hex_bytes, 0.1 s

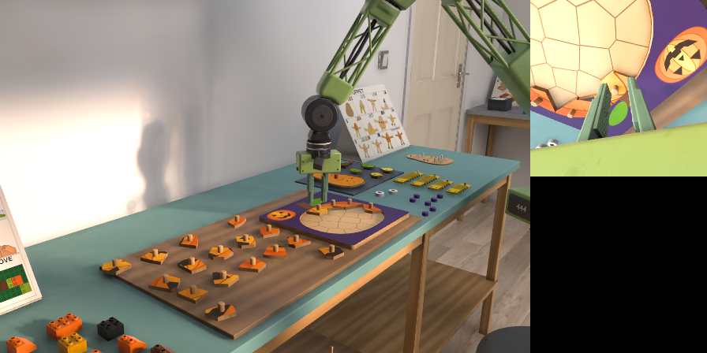R 142 447 1306, 0 100 -1, -99 0 -17, 25. Base. Camera 497, 0 28 96, 100 0 0

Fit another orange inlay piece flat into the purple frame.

8C48587FF7FD7FF8D2C17800800800
